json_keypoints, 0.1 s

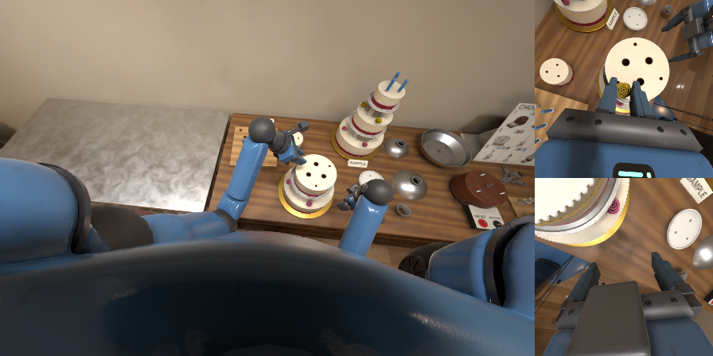R 356 -302 166, 24 -8 -97, 65 -73 22, 94. L 451 -79 290, 16 -61 -78, -97 -25 -1, 25. Base. Camera 91 6 854, 42 5 -90, 11 -99 0
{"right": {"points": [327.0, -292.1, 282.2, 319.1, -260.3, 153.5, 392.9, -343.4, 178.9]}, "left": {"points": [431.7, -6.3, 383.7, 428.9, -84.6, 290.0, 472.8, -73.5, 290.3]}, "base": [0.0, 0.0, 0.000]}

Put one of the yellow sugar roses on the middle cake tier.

{"left": {"points": [393.7, -41.2, 383.5, 392.8, -119.2, 290.0, 432.1, -109.3, 290.2]}, "base": [-0.1, -0.2, 0.000]}
